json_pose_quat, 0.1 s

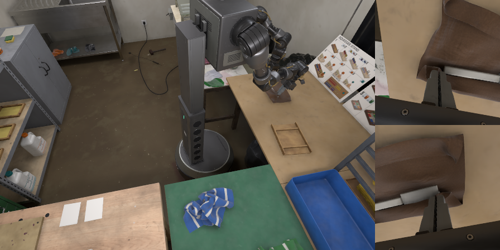R 500 -135 885, -35 9 -93, -25 -97 0, 2. L 540 60 890, -13 3 -99, -25 -97 0, 2. Base. Camera -466 -912 1864, 21 60 -77, 93 -37 -4
{"right": {"position": [0.500, -0.135, 0.885], "rotation": [0.024, -0.976, 0.122, 0.181], "gripper": 0.002}, "left": {"position": [0.540, 0.060, 0.890], "rotation": [0.008, -0.990, 0.126, 0.067], "gripper": 0.002}, "base": [0.000, 0.000, 0.000]}

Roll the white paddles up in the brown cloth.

{"right": {"position": [0.503, -0.137, 0.885], "rotation": [0.025, -0.976, 0.122, 0.177], "gripper": 0.001}, "left": {"position": [0.545, 0.059, 0.889], "rotation": [0.008, -0.991, 0.126, 0.053], "gripper": 0.000}}
